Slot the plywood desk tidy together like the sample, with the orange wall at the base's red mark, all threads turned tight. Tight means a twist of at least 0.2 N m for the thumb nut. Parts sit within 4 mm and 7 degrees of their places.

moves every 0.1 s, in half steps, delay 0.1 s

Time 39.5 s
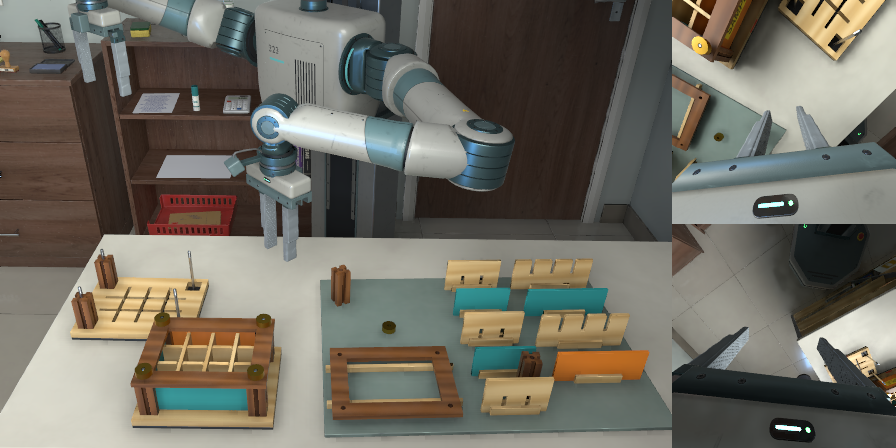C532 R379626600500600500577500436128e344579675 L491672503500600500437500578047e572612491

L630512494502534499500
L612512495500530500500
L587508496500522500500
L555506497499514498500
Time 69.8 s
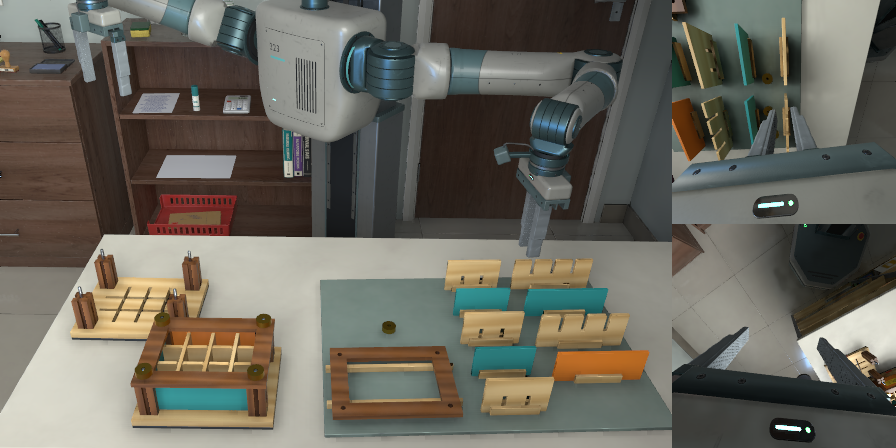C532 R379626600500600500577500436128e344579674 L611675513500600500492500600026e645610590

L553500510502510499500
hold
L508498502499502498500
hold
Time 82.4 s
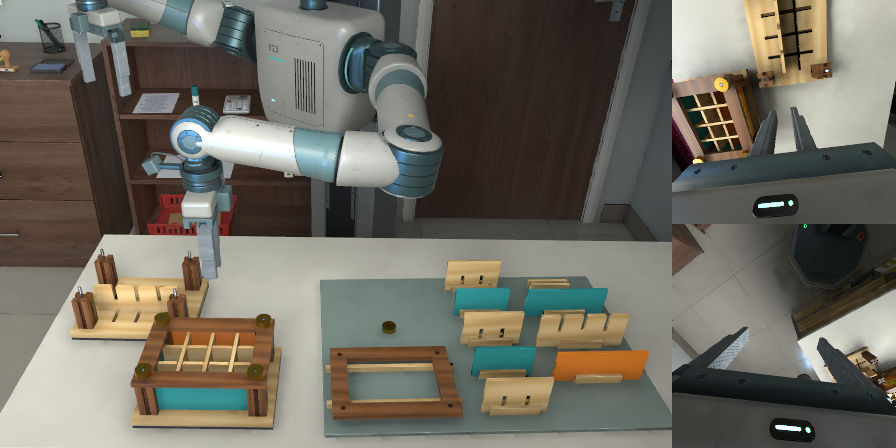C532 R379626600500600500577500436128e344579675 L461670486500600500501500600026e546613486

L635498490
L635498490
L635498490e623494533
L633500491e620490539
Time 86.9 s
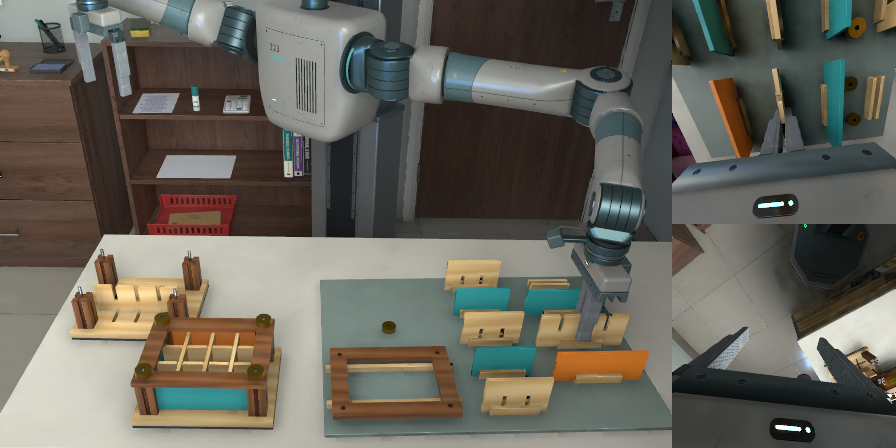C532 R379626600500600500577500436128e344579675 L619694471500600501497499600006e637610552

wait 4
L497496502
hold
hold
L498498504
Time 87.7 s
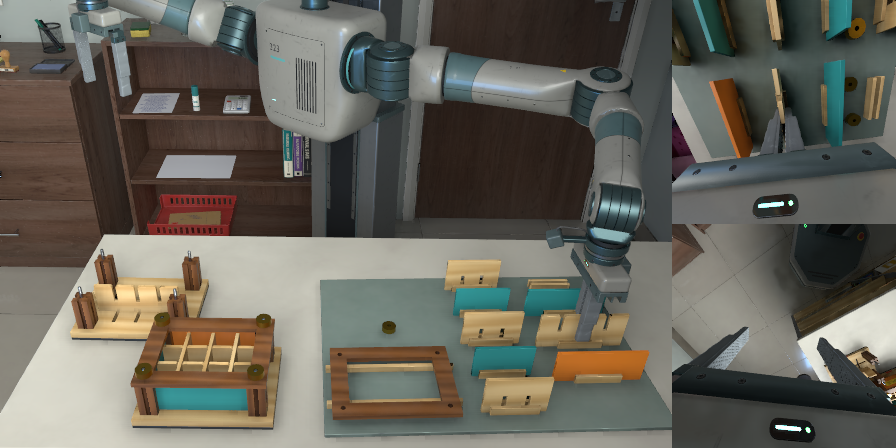C532 R379626600500600500577500436128e344579675 L618693471500600501497499600006e637610552

hold
hold
L501472502
L499442503
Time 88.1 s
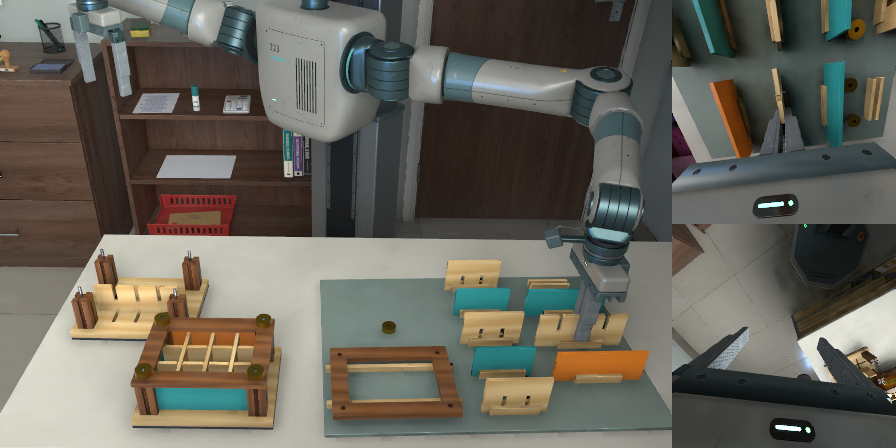C532 R379626600500600500577500436128e344579675 L618693471500600501497499600006e637610552

L498408504e503496510
L493386504e501494506
L478376506e499496498
L458378507
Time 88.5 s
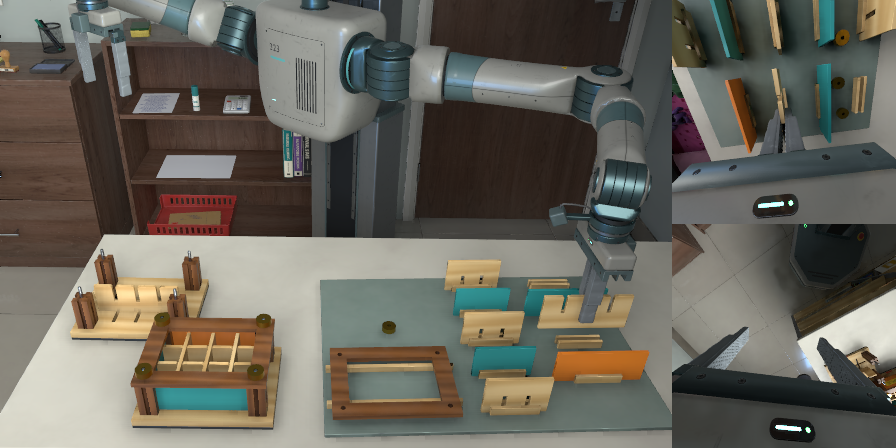C532 R379626600500600500577500436128e344579675 L617677471500600500497500600006e638609554

L432394511
L408414514
L389438518
L379458520
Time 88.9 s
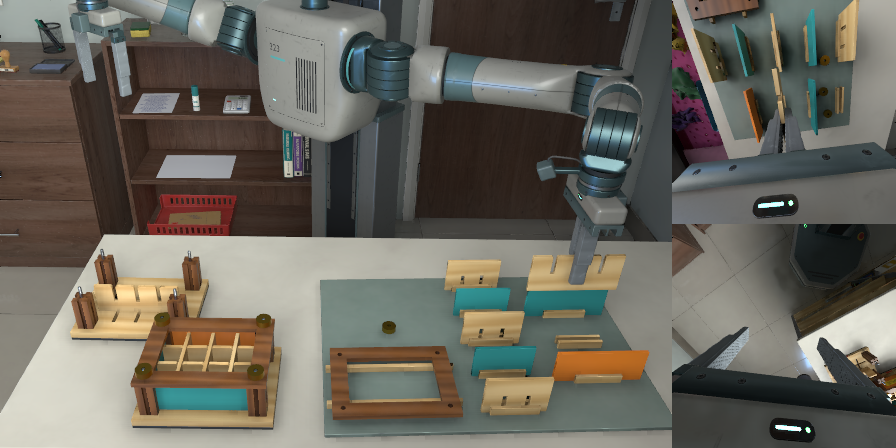C532 R379626600500600500577500436128e344579675 L605660473500600500497500600006e636607549

L374476520e477508451
L372488520501502502500
L372494520
L370498521
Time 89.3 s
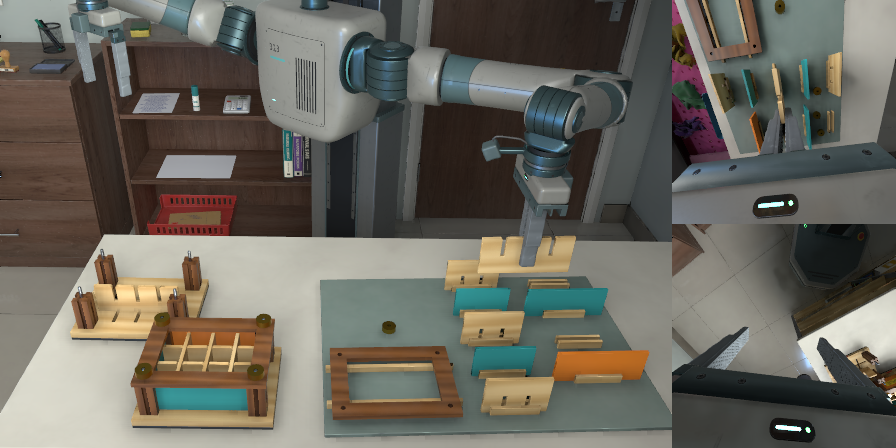C532 R379626600500600500577500436128e344579675 L583656476501600501497499600006e631608540

L368500522
L368498522
L370498521498502501500
L370498521
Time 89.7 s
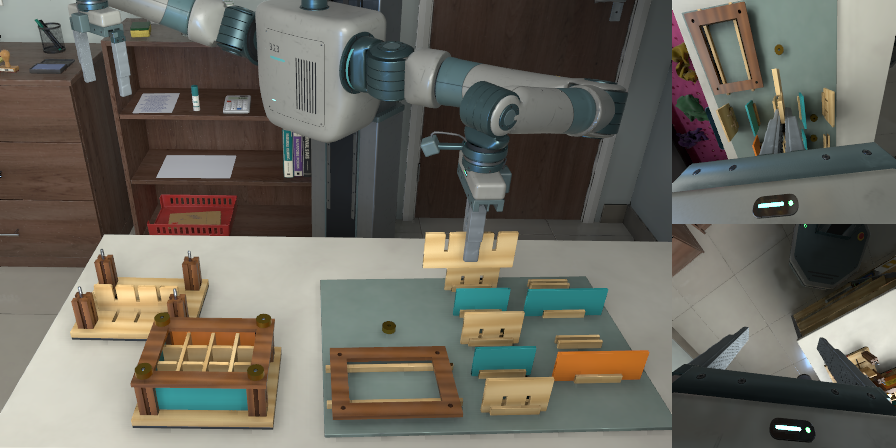C532 R379626600500600500577500436128e344579675 L559656479501600501498499600006e623609528

L370498521
L370498521
L372498520501502502500
Re499502498 L372498520e406506419
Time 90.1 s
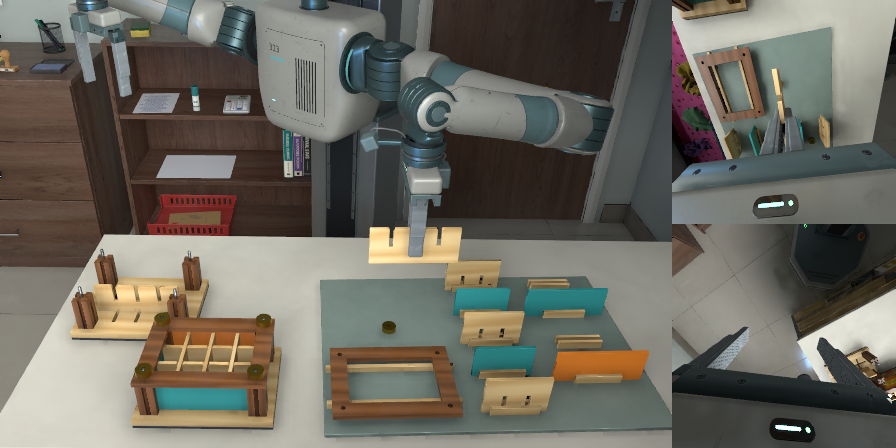C532 R379626600500600500577500436128e344579675 L533656483501600500499500600006e609610513

L370498521e397502423
L370498521
L370498521
L372500520
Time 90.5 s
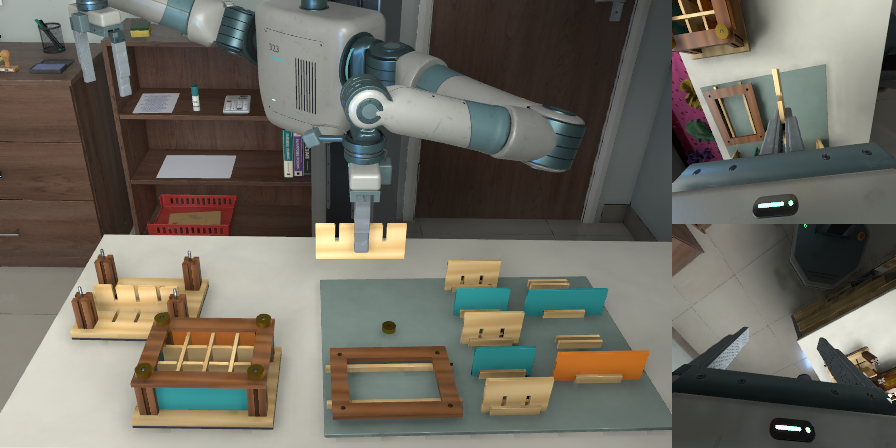C532 R379626600500600500577500436128e344579675 L513656486501600500499500600006e591611499

L372498520501502502500
L372498520
Re499502498 L370498521498502501500e373494458
Re499502498 L370500521498502501500e376476466
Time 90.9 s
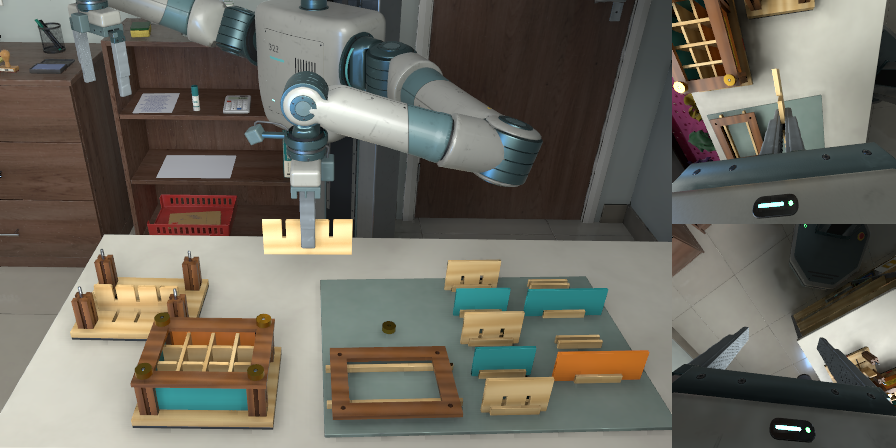C532 R379626600500600500577500436128e344579675 L490656489501600501500499600006e568611490

L370498521e378472473
L372498520e375480480
L373498519
L373498519
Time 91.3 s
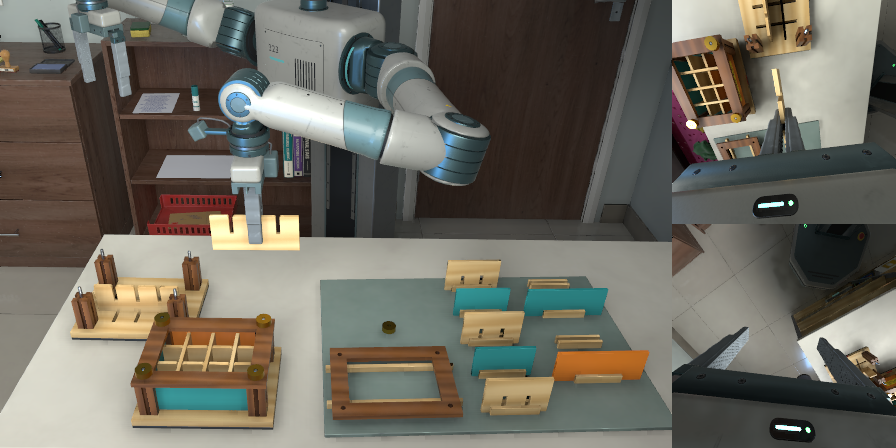C532 R379626600500600500577500436128e344579675 L467656493501600501501499600006e546607486

L372500520498502501500
L372500520
L372498520
L373498519
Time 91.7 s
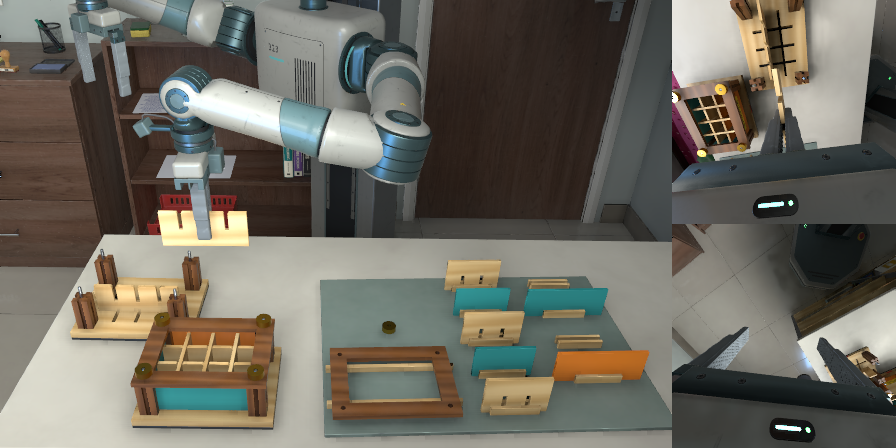C532 R379626600500600500577500436128e344579675 L441657496501600501501499600006e523607487

L376498519
L384498517499502503500
L408498514
L437498508
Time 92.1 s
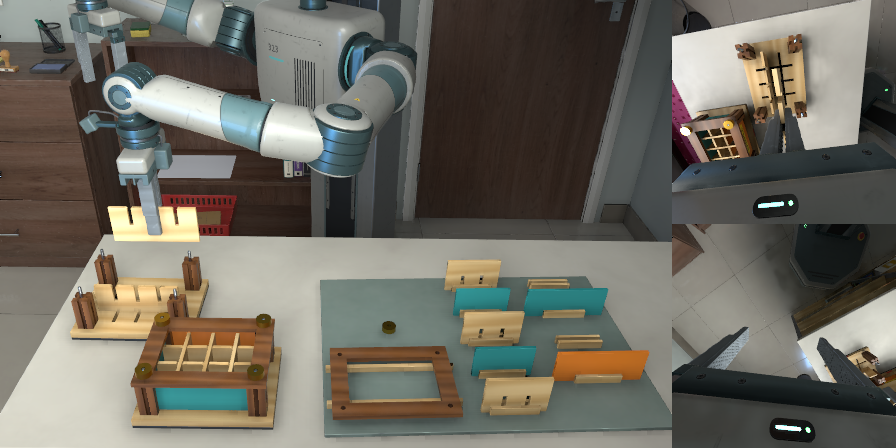C532 R379626601500600500577500436128e344579675 L421657499501600501502499600006e502606492

L470498504
L489498502
L500498500
hold
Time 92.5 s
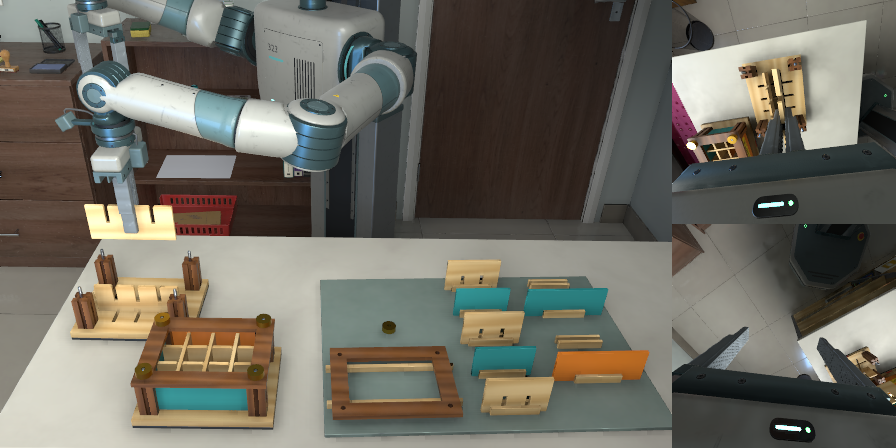C532 R379626601500600500577500436128e344579675 L415657500500600500502500600006e499605493

hold
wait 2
L504498500
L506498499
hold
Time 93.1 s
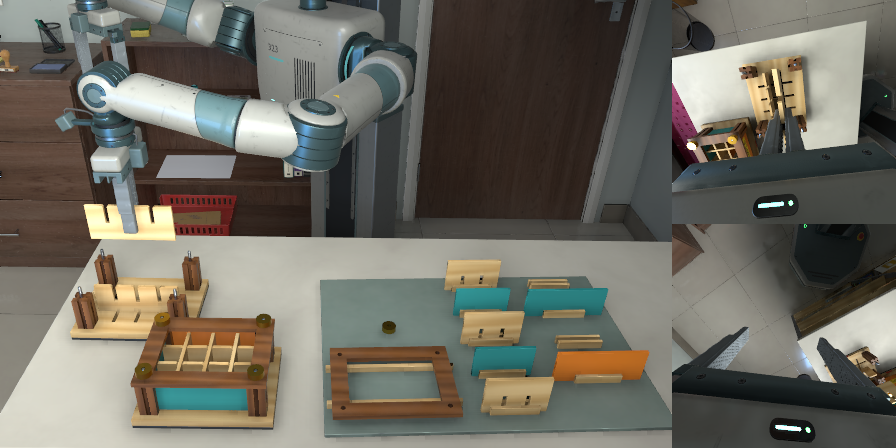C532 R379626601500600500577500436128e344579675 L415657500500600500502500600006e499605493

hold
hold
L504522500
L504548500500498500500
L504572500
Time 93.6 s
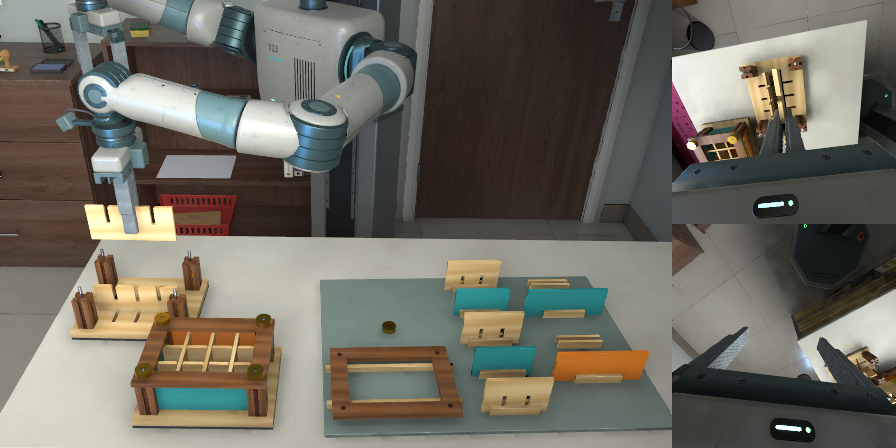C532 R379626601500600500577500436128e344579675 L416659500500600500502500600006e499608493

L503578501
L503582501
L504584502
L504584502
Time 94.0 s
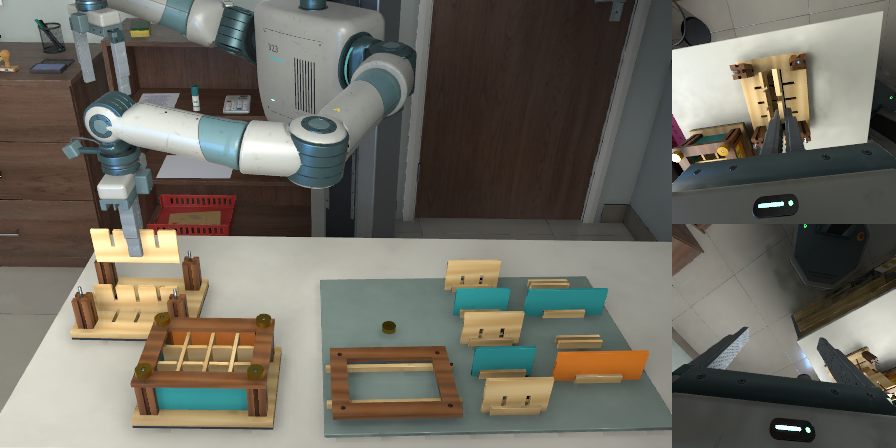C532 R379626601500600500577500436128e344579675 L416675500501600500501500600006e500616493

L503580501
L503570501
L503556501
L503534501
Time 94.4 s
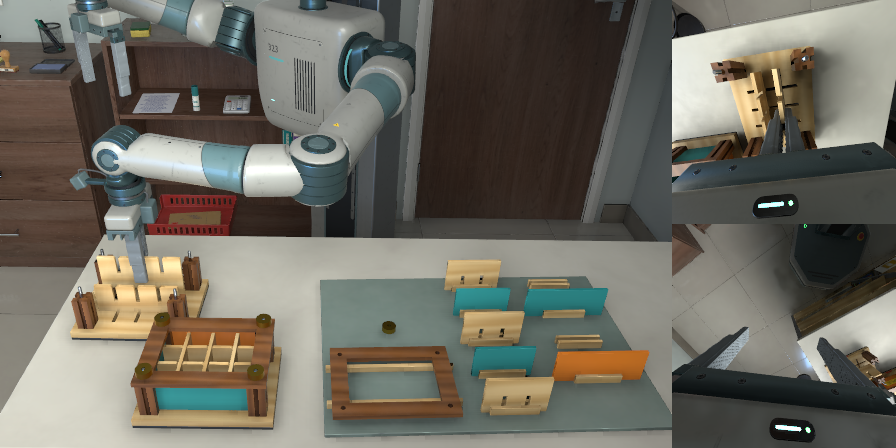C532 R379626601500600500577500436128e344579675 L416687500501600501501499600006e501623493

L503518501
L501508502
L501506502
hold
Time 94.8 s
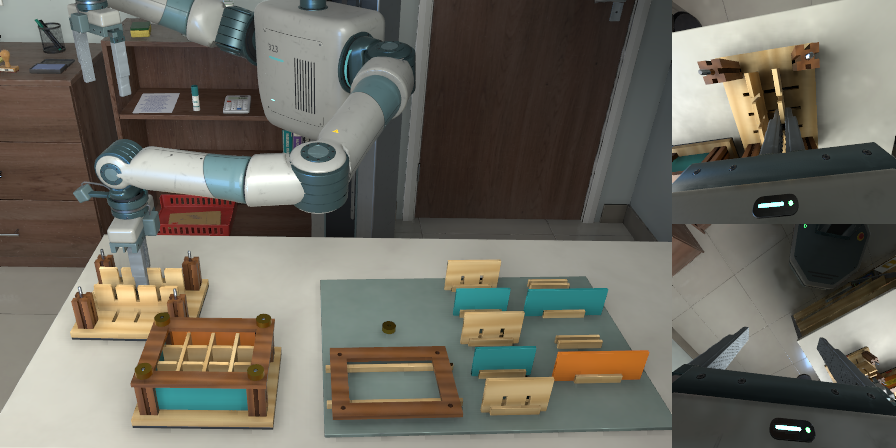C532 R379626601500600500577500436128e344579675 L416691500500600500502500600006e501625493

hold
L503502501
L503500501500500500500
hold
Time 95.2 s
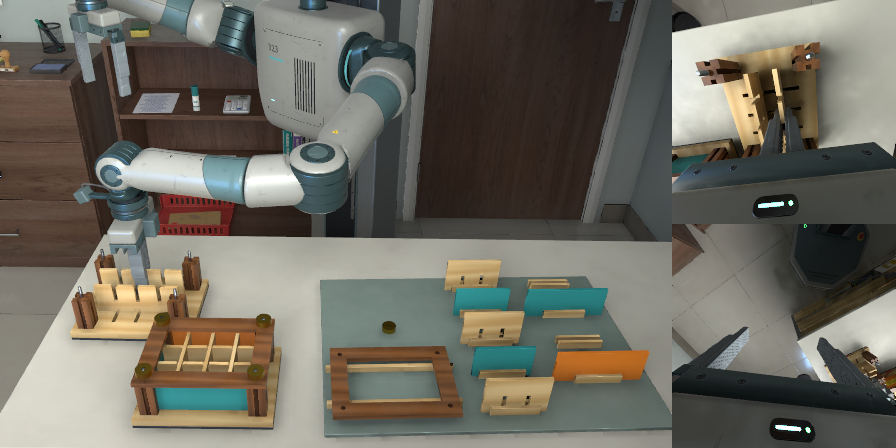C532 R379626601500600500577500436128e344579675 L416692500500600500502500600006e501625493

hold
L503502501
L503506501
L503512501
L503512501
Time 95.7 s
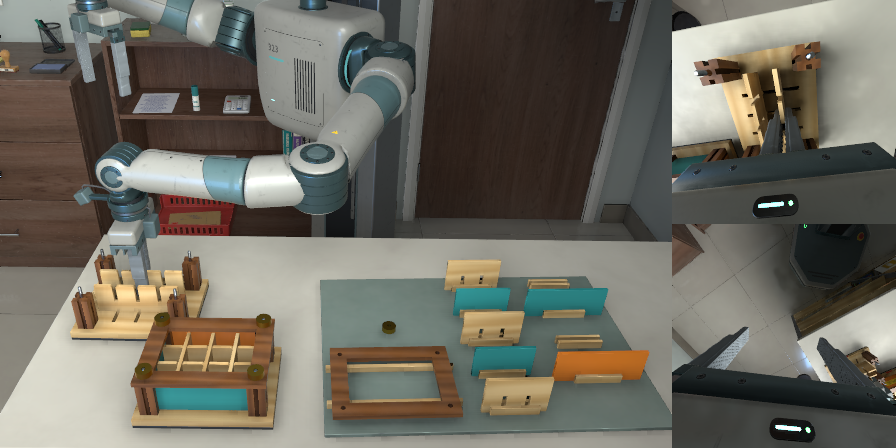C532 R379626601500600500577500436128e344579675 L416693500501600500502500600006e501625493

hold
hold
hold
hold
L503500501500500500513
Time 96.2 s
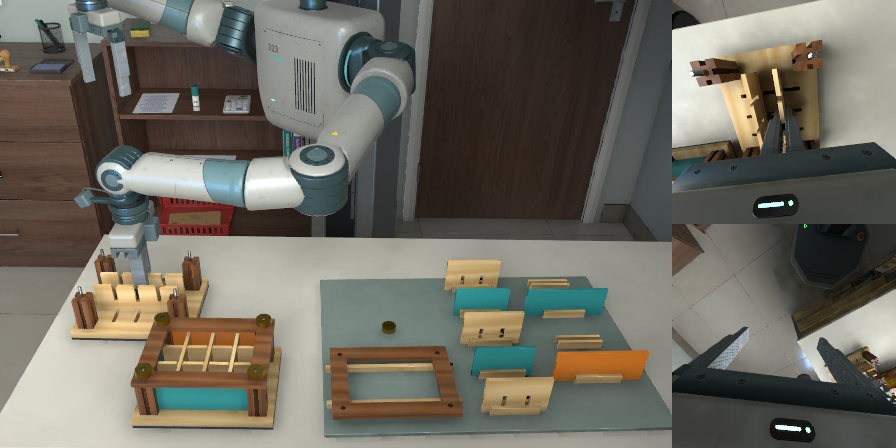C532 R379626601500600500577500436128e344579675 L416694500501600500502500600006e501626494

hold
hold
hold
L503484501
L503460501
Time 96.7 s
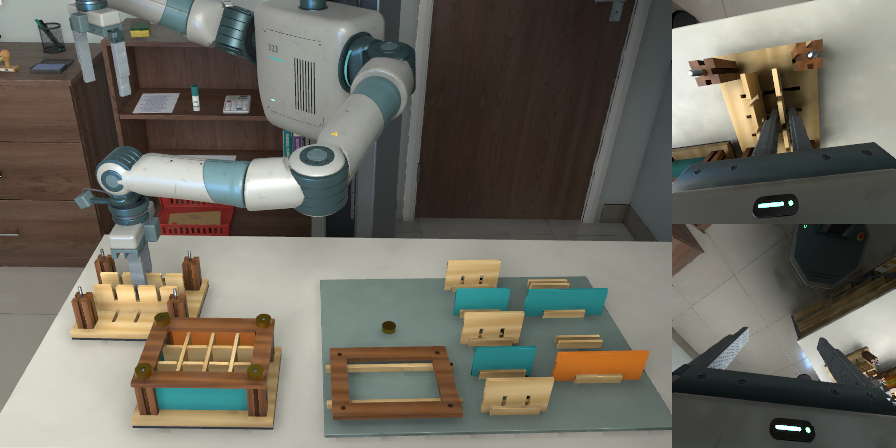C532 R379626601500600500577500436128e344579675 L416694500501600500502500600019e501626494

L514432501
L539408499
L570404499
L598416496
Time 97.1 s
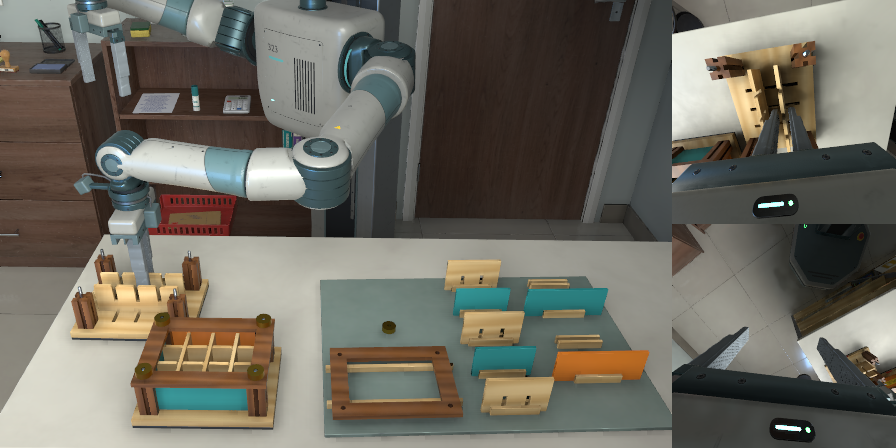C532 R379626601500600500577500436128e344579675 L421680499500600500502500600019e506619491

L617440496502500499507e605470473
L629458496e615476477
R503498501 L636472497502498499500
L639484497
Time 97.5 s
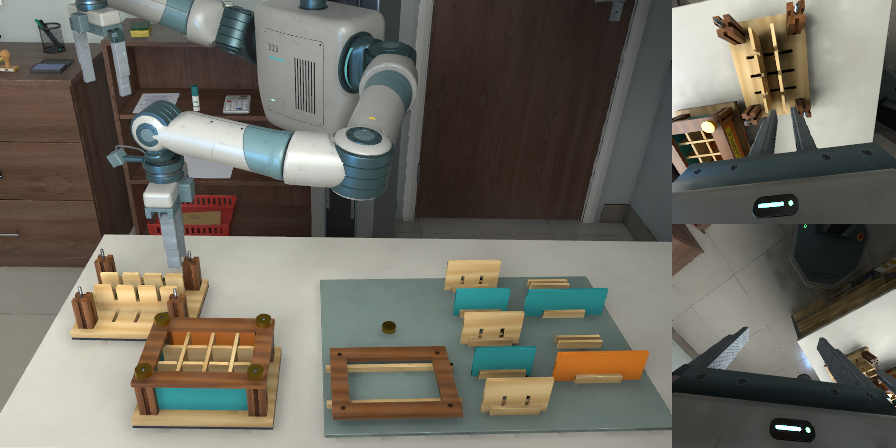C532 R379626601500600500577500436128e344579675 L443671499500600500502500600026e526614486

L639490497
L639496497
L639498497
L639500497502498499500
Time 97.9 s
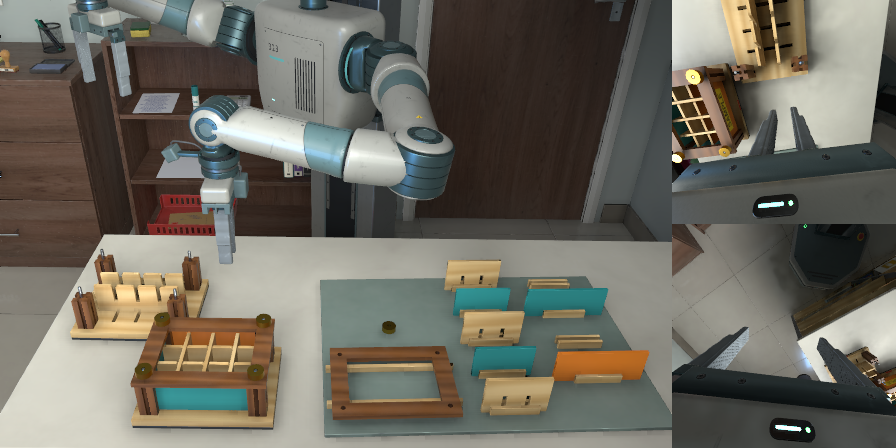C532 R379626601500600500577500436128e344579675 L464670498500600500501500600026e551614487

L637500498
L637500498
L637500498
L636498497
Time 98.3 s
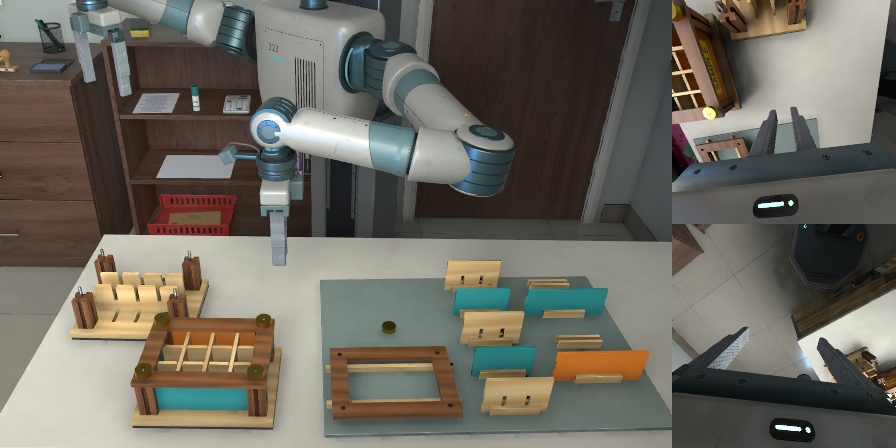C532 R379626600500600500577500436128e344579675 L491670497499600500500500600026e576614493

L636498497499498498500
L636498497
L637498498
L635498499502498499500
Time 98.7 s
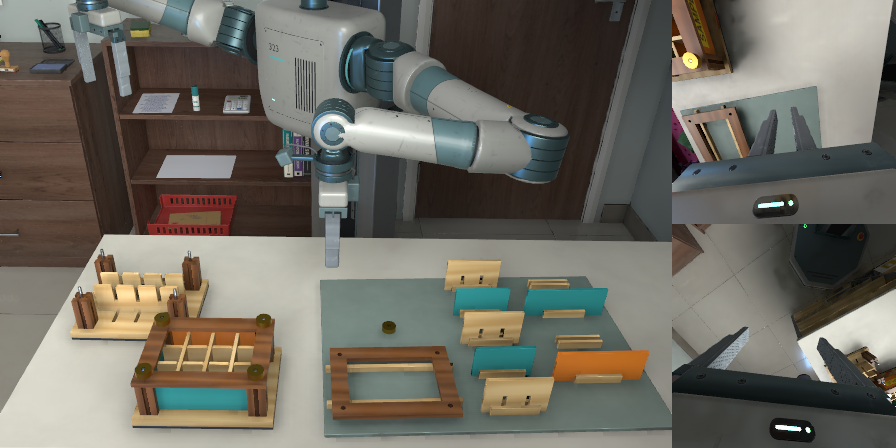C532 R379626600500600500577500436128e344579675 L515670496500600500499500600026e600613505

L635498499
L634498498
L636498497e597486602
L634498498499498498500e588490606
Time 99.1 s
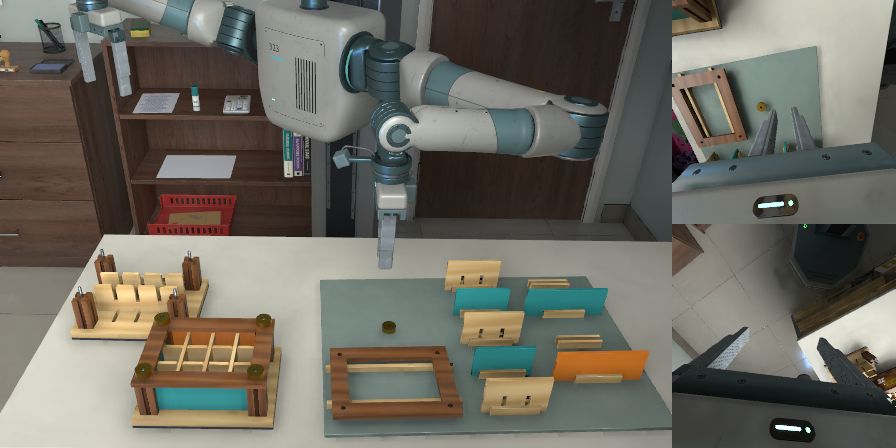C532 R379626600500600500577500436128e344579675 L540670495500600501499499600026e620610523

L634498498e576492606
L634498498e566492605
L636500497e558494603
L635502499
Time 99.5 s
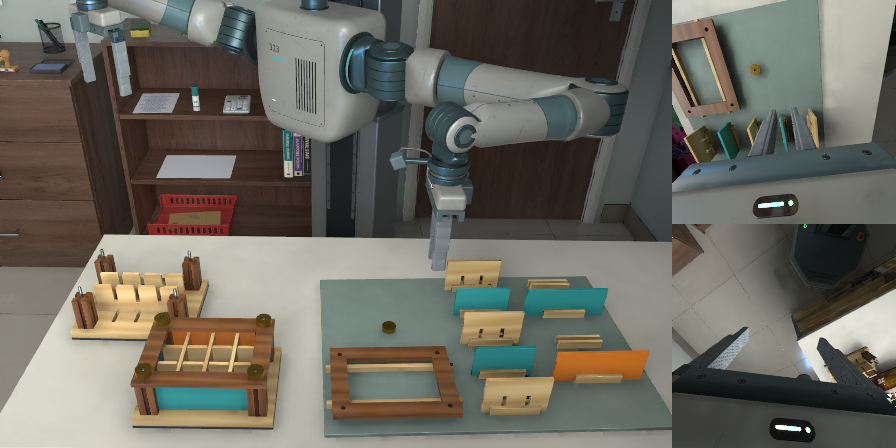C532 R379626600500600500577500436128e344579675 L561670494500600500498500600026e633609543

L635504499
L635506499499498498500
L634510498e528500581
L634514498
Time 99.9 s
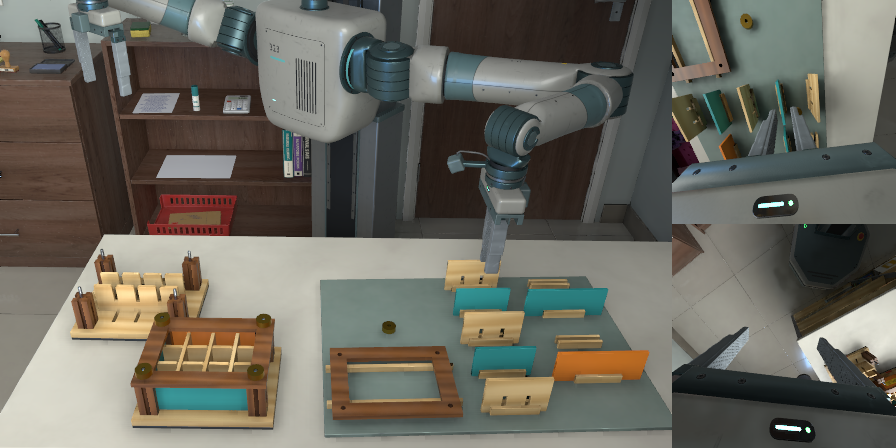C532 R379626600500600500577500436128e344579675 L588672493500600500497500600026e640607560

L632518497
L630522498
L616522497499498498500e510502543
L590518501
